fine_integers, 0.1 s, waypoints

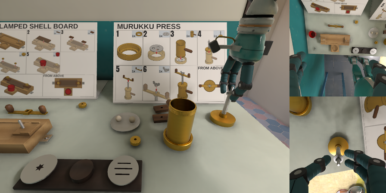R 535 -228 98, 0 0 -100, 99 -16 0, 27, tips 0 -23 146, 12 22 146, -12 22 146. L 455 375 430, 0 0 -100, 0 -100 0, 126, tips 0 75 145, 12 -74 147, -12 -74 147. Base. Head 1 29. Camera 199 2 265, 88 2 -48, 2 -100 0
53550,-22822,9761,-23855,-20396,-22,2732,0,-2273,14563,1152,2158,14650,-1151,2179,14649,45539,37457,43042,-31371,-5,-12,12610,0,7514,14544,1151,-7407,14654,-1152,-7407,14654,0,0,0,219,5020

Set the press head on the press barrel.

53519,-22793,9098,-23873,-20480,-23,2697,0,-2302,14570,1152,2111,14592,-1151,2081,14596,45524,37493,42976,-31372,-7,-1,12610,0,7514,14544,1152,-7407,14654,-1151,-7407,14654,-85,7,-2,225,5020
